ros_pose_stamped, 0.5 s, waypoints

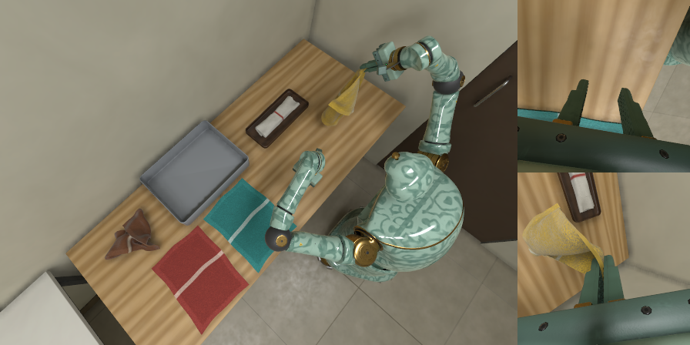R 581 -214 423, 64 0 -77, 77 3 64, 3. L 490 158 123, -1 0 -100, -100 -1 1, 39. Base. Camera 379 514 1180, 25 -22 -94, -72 -70 -2
right_pose: {position: {x: 0.5808, y: -0.2135, z: 0.4230}, orientation: {x: 0.655, y: 0.674, z: 0.240, w: 0.244}}
right_gripper: {position: 0.0029}
left_pose: {position: {x: 0.4902, y: 0.1576, z: 0.1232}, orientation: {x: 0.710, y: -0.704, z: -0.006, w: 0.004}}
left_gripper: {position: 0.0392}
base: {forward: 0.0000, left: 0.0000, turn_left: 0.000}

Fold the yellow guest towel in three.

right_pose: {position: {x: 0.5790, y: -0.1929, z: 0.4226}, orientation: {x: 0.601, y: 0.731, z: 0.243, w: 0.213}}
right_gripper: {position: 0.0000}
left_pose: {position: {x: 0.5062, y: 0.1285, z: 0.1538}, orientation: {x: 0.685, y: -0.719, z: 0.027, w: 0.119}}
left_gripper: {position: 0.0462}
base: {forward: 0.0001, left: -0.0001, turn_left: 0.000}
